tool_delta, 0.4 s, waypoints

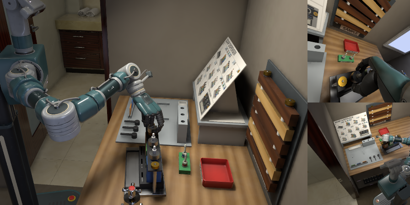R 6 594 912, 0 100 0, 78 0 -63, 40, tips 15 19 124, 24 74 125, 6 74 125, -10 40 62, -21 39 56. Base. Camera 750, 1 47 88, 100 -2 0

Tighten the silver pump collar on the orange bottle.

R501499501500500500501t500500500i500501500m500501500r500499504l501500504 B500500500
